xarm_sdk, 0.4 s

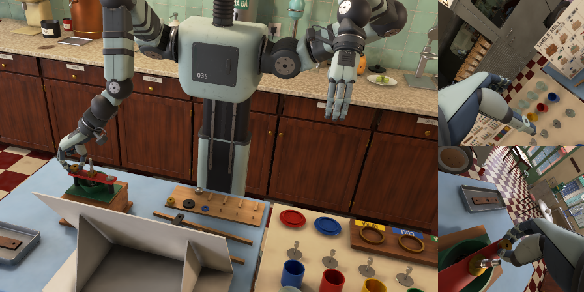R 464 -304 160, -1 0 -100, 39 -92 0, 17, tips 14 24 104, 21 54 105, 6 55 105, -8 36 47. L 438 344 445, 0 0 -100, -100 0 0, 81, tips 13 10 103, 18 -89 104, 3 -89 105, -11 -90 102. Base. Camera 1241 282 776, -84 -19 -51, -25 97 6
right.set_servo_cartesian([464.0, -303.8, 159.5, -179.8, 0.3, 22.8])
right.set_gripper_position(182)
right.move_thumb(14.3, 24.4, 104.2)
right.move_index(20.7, 53.8, 105.3)
right.move_middle(5.8, 54.8, 105.4)
right.move_ring(-8.2, 36.0, 46.7)
left.set_servo_cartesian([438.2, 344.2, 444.5, 179.9, 0.0, -90.0])
left.set_gripper_position(850)
left.move_thumb(12.6, 10.3, 103.3)
left.move_index(17.7, -89.0, 104.3)
left.move_middle(3.4, -89.5, 105.3)
left.move_ring(-10.6, -90.1, 102.1)
base.move(0.0, 0.0, 0.0)

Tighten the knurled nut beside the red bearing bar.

right.set_servo_cartesian([464.7, -304.0, 160.1, -180.5, 0.4, -28.7])
right.set_gripper_position(22)
right.move_thumb(14.3, 42.4, 98.2)
right.move_index(18.4, 43.3, 102.4)
right.move_middle(4.9, 44.8, 101.4)
right.move_ring(-8.2, 35.3, 47.4)
left.set_servo_cartesian([438.0, 344.0, 444.6, 179.9, 0.1, -90.0])
